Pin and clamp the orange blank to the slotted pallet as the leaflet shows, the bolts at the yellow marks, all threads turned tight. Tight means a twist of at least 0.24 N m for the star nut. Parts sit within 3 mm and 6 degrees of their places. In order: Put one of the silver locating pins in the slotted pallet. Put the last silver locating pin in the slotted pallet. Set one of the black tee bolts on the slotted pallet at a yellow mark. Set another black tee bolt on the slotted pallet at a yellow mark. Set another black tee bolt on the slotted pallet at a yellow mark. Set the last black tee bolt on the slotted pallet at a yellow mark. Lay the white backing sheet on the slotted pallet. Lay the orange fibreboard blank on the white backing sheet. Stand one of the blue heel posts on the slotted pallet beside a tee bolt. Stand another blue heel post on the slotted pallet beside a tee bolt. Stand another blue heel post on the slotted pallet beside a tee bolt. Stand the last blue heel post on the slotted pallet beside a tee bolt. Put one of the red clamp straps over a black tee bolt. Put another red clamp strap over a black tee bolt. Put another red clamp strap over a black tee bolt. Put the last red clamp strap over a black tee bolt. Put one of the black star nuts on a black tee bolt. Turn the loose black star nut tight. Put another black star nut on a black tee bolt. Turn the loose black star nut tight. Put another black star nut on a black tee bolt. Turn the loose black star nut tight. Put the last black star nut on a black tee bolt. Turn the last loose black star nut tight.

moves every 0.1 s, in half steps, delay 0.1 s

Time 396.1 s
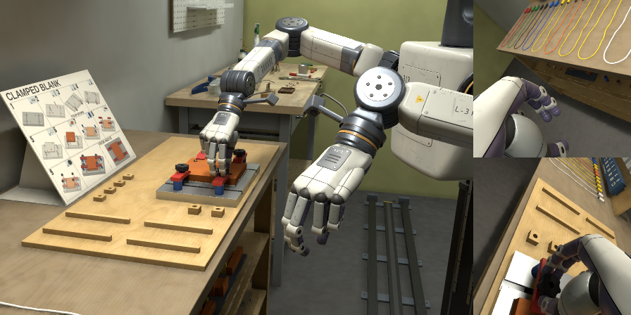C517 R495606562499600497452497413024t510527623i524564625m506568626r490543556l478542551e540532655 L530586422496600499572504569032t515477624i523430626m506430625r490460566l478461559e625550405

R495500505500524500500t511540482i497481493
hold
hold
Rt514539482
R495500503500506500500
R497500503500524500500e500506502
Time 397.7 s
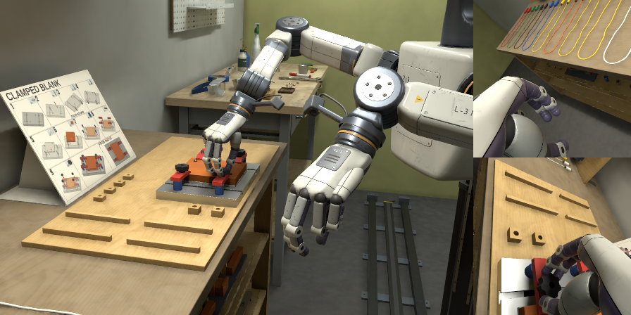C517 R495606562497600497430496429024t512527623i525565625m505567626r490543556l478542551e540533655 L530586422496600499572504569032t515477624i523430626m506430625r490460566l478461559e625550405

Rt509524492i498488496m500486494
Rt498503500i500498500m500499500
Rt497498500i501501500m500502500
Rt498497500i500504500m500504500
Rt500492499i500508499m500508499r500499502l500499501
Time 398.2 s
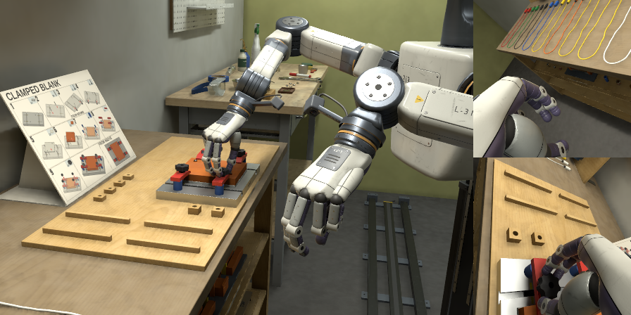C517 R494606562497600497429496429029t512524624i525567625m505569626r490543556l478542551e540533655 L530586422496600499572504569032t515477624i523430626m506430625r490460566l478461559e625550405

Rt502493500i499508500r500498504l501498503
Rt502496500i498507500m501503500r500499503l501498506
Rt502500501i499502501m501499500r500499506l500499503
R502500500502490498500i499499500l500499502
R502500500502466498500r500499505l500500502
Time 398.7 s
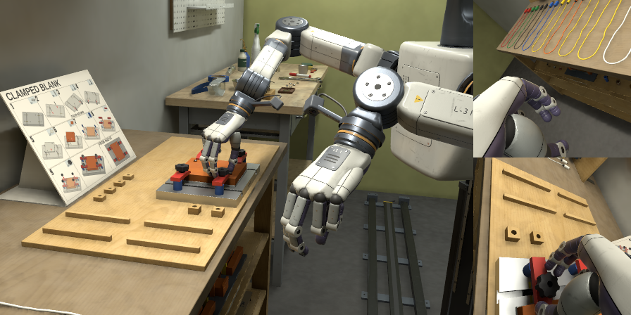C517 R494606562498600498431497428041t514519624i524575626m506574625r490541562l478540555e540533655 L530586422496600499572504569032t515477624i523430626m506430625r490460566l478461559e625550405

R500500500500448500500r500499503
R498500502498442500500r500500502l500500502e500528508
R498500502500440500500t501500500l500500502e495558511
R498500502500432500500r500500501e489574504
R498502500500426500500e483576492
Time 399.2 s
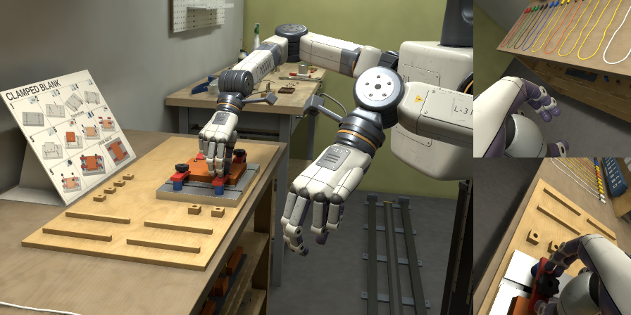C517 R494606563499600498474497404039t515519625i524574625m506574625r490540566l478540559e539541656 L530586422496600499572504569032t515477624i523430626m506430625r490460566l478461559e625550405

R498502498498418500500e473574475
R498500498500404500500
R498500500500398500500l501499501
R498498498498420500500
R500500500500452500500t500509500i500492500m500491500
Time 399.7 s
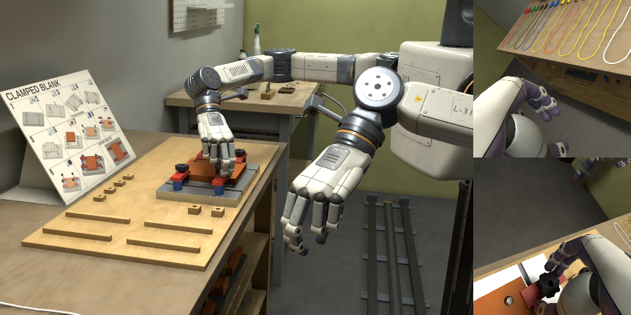C517 R494606562502600496548496412039t515519625i524574625m506574625r490540566l479539560e530554645 L529586422496600499572504569032t515477624i523430626m506430625r490460566l478461559e625550405

R500500500500478500500t500513500i500488500m500488500
Ri500488500m500488500
Rt500506498i500499499m500498498r500500499l500500499
R500502502502500500500t502523492i498493497m499492495r500500497l500500498
Rt504537483i497485494m499485491l501500497
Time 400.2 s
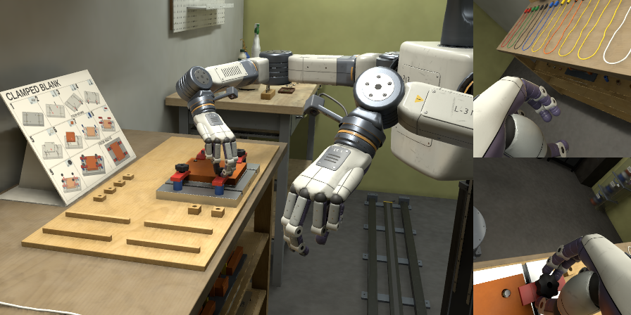C517 R494606562502600497556496417027t515526625i524568625m506568625r490540565l479539559e529554642 L530586422496600499572504569032t515477624i523430626m506430625r490460566l478461559e625550405

Rt505539481i497481493m499481491r500500497
Rt504540481i498478492m499478490r500500497l501501497
Rt503535485i498480493m499480492r500500497
Rt502528490i499484496m500484494r500500497l500500498
Rt502532487i498483495m501483493r500500497l500500498
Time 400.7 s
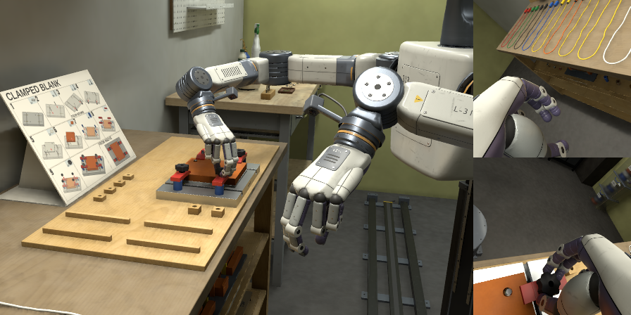C517 R494606562502600497556496417025t516527624i524568625m505567625r490540561l479540555e529554643 L530586422496600499572504569032t515477624i523430626m506430625r490460566l478461559e625550405

Rt503536484i497481494m501482492l500500498
Rt503540481i497479492m500479491r500501497l500501498
Rl500501498
hold
Rr499501499l500501499
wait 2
R502498500500542500500r500502499l500501499
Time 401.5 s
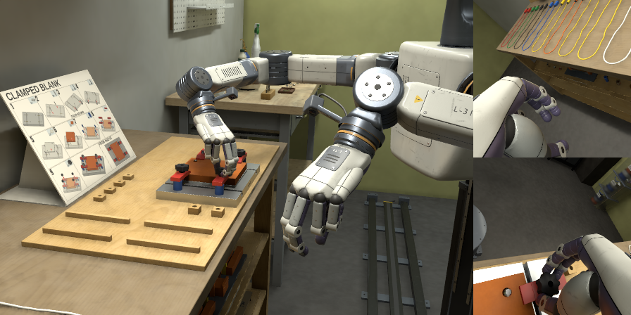C517 R494606562502600497556496417025t516527624i525567625m507568625r490541557l478541551e529554643 L529586422496600499572504569032t515477624i523430626m506430625r490460566l478461559e625550405

R502498500500578500500
R502498502498564500500t504538483i496482494m498480492
R500498500498526502500t509536484e512488519
Rt513539481i495482493m498476489
Rt515539481
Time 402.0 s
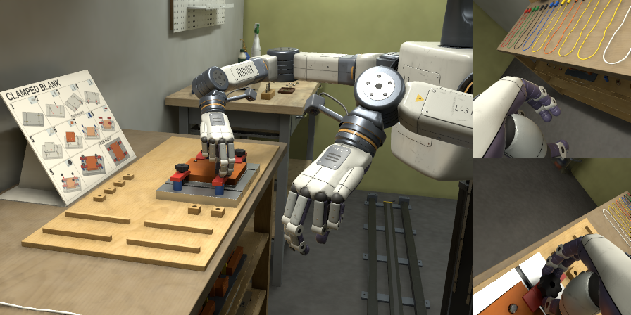C517 R494606562501600496521496402023t508528623i525565625m508569626r490543556l478542551e534552651 L530586422496600499572504569032t515477624i523430626m506430625r490460566l478461559e625551405

Rt515540481
R498498500500510500500t515540481
R498498500500530500500
R498498500500534500500t516541480
R498498500500522500500
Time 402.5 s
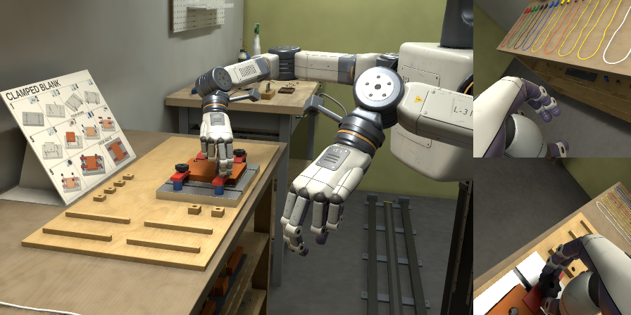C517 R495606562501600496507496400023t506528623i525565624m510568625r490543556l478542551e536552654 L530586422496600499572504569032t515477624i523430626m506430625r490460566l478461559e625551405

Rt520541480m495476489
hold
Rt522541479
hold
R496498499500506502500t523541479
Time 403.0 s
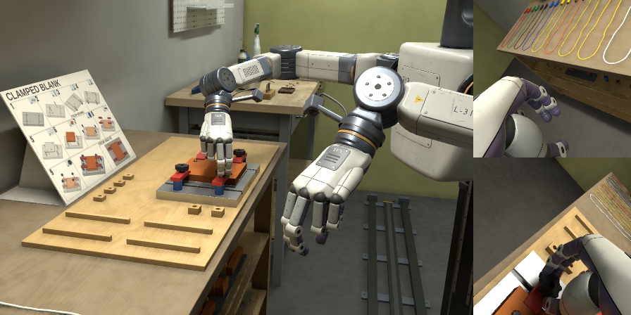C517 R495606562501600496505496400024t509528623i525565624m508568625r490543556l478542551e537551654 L530586422496600499572504569032t515477624i523430626m506430625r490460566l478461559e625551405

R498498500500522500500
R498498498500536500500
R498498498500530500500
hold
R498498500500506500500
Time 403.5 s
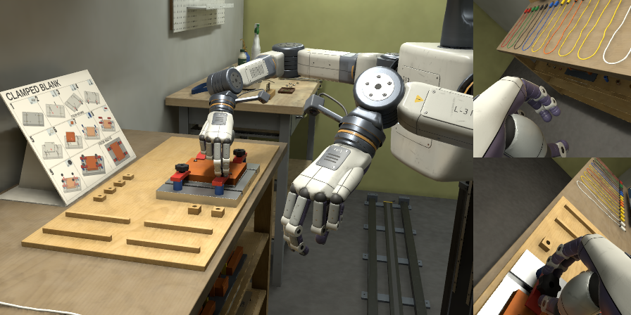C517 R494606562500600496488496401025t513527624i525566624m508568625r490543556l478542551e538550656 L530586422496600499572504569032t515477624i523430626m506430625r490460566l478461559e625551405

hold
hold
R498498498500522500500
R498498498500540500500
R498498498500534500500
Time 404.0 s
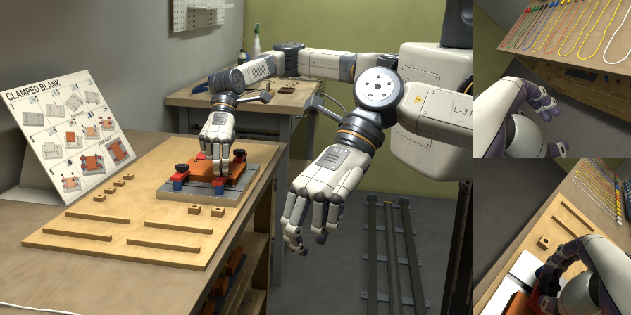C517 R494606562499600497476497403025t513527624i525566624m508568625r490543556l478542551e539549657 L530586422496600499572504569032t515477624i523430626m506430625r490460566l478461559e625551405

hold
hold
Rt490522489i498483494m498478490
Rt489503501m499483492
R500498516t489501503i499487496m499486494
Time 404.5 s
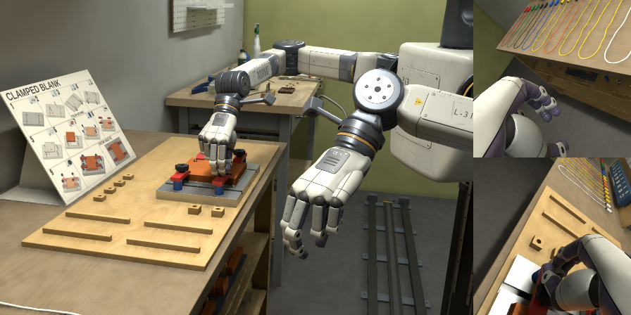C517 R494606560499600496470496405000t530561610i522559623m506559623r490543556l478542551e539548657 L529586421496600499572503569032t515477624i523430626m506430625r490460566l478461559e625551405

Rt491497504i499489497m500488495r500500501l500500501
Rt489483509i501499500m499498498r500498503l501499504
Rt490467512i502510501m500509500r500498505l501498506
R501502515500500500500t489463511i502514501m500513500r500498508l501498507
Rt488463510i501512501m499513501l500499503
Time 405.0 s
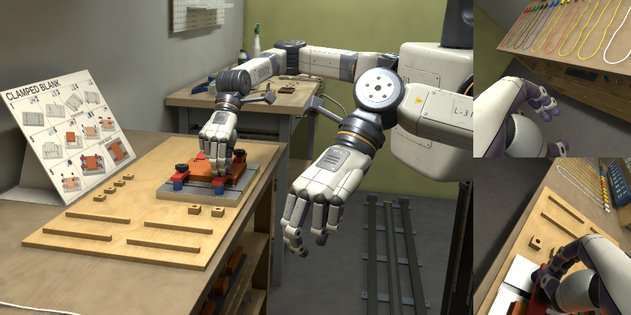C517 R494604561498600495469495405004t525549616i523567625m507567624r490541561l479540556e540548658 L530586422496600499572504569032t515477624i523430626m506430625r490460566l478461559e625551405

Rt486462508m499507501l500500502
Rt487464505i500502500r500500502l500500502
Rt487464504m500499500
Rt488467502
Rt494482500l500499500
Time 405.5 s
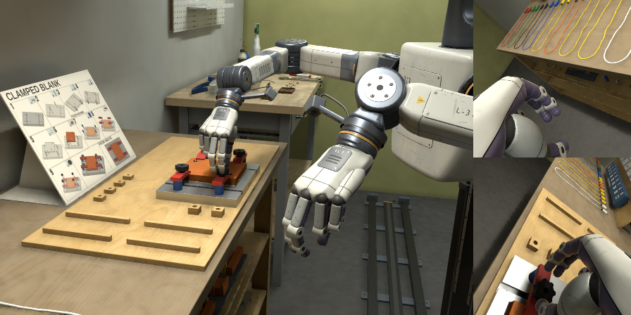C517 R494606562499600496469496405053t510506624i524574625m506574625r490540566l479540559e540548658 L530586422496600499572504569032t515477624i523430626m506430625r490460566l478461559e625551405

Rt503509500
Rt506517501
Rt506515501
hold
hold
